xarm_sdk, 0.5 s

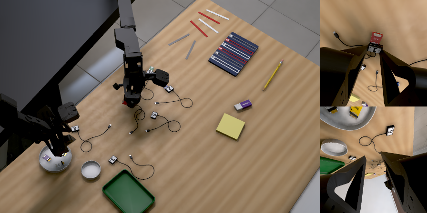R 387 -237 87, 25 54 -80, -84 53 10, 31. L 462 -7 35, 11 -13 -99, -46 87 -16, 24. Camera 875 -709 1279, -22 50 -84, 86 51 7
right.set_servo_cartesian([386.8, -237.0, 87.3, 173.1, 35.9, -126.4])
right.set_gripper_position(394)
left.set_servo_cartesian([462.0, -7.2, 35.2, -170.6, 2.3, -151.7])
left.set_gripper_position(312)

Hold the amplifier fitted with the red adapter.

right.set_servo_cartesian([394.6, -176.2, 95.7, 178.8, 29.5, -127.1])
right.set_gripper_position(386)
left.set_servo_cartesian([464.1, -2.6, 36.9, -168.1, -15.1, -143.5])
left.set_gripper_position(183)
